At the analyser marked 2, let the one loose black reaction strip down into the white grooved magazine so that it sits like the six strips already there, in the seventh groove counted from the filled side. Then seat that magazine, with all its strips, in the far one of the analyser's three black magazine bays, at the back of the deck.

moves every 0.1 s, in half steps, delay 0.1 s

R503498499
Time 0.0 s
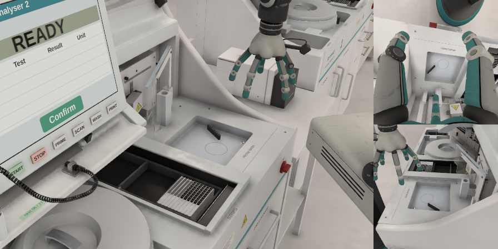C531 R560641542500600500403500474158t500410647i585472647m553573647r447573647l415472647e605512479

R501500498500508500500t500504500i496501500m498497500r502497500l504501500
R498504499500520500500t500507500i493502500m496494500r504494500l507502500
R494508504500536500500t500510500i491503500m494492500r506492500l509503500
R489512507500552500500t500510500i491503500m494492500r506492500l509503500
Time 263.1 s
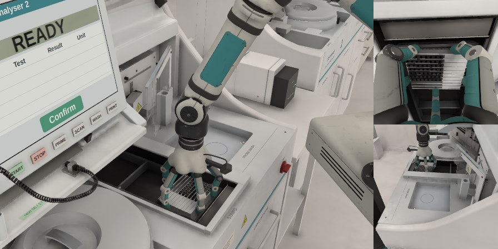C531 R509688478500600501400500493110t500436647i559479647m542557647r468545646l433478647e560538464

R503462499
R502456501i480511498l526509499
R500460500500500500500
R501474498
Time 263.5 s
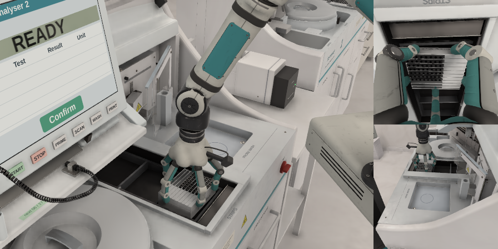C531 R509682478500600500400500493111t500436647i559480646m542557647r467544646l433478647e563534463

hold
hold
Ri480511498m481480499r515480495l525510499
hold
R494496506
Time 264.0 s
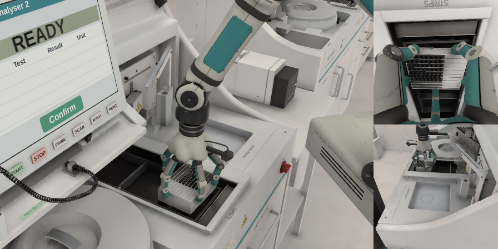C531 R509679478500600500400500493111t500436647i559480647m541557647r467545646l432478647e565532463

R476496515
R452496527501498503500
R428496540501496503500r516480495l525511499
R415496548501496503500
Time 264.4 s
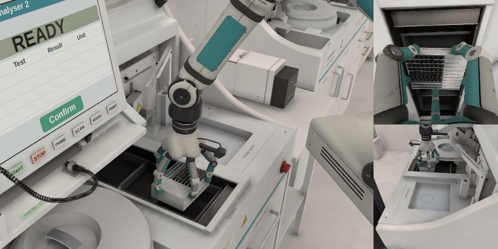C531 R503679481499600501400499492111t500437647i558481647m541558647r467545647l432478647e563535464

R412496551
R411496553503498503500
R409494552502498505500
R410494549502496505500
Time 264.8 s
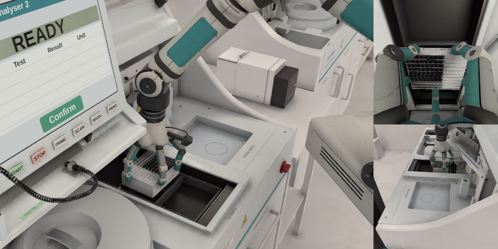C531 R483679493498600502400498490111t500437647i558481647m541558647r467545647l432478647e556546469

R412494549
R428504542503498503500
R452518527t499514499i481511498l525512499
R476528513
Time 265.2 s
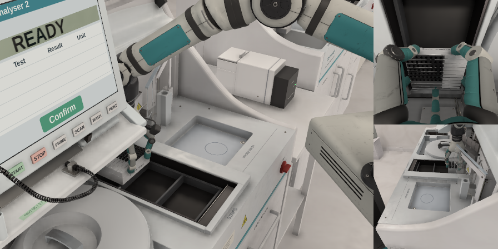C531 R464679504497600503401497488111t500437647i558481647m541558647r467545647l432478647e549563473

R492532504
R500528500
R503520499
R505512498
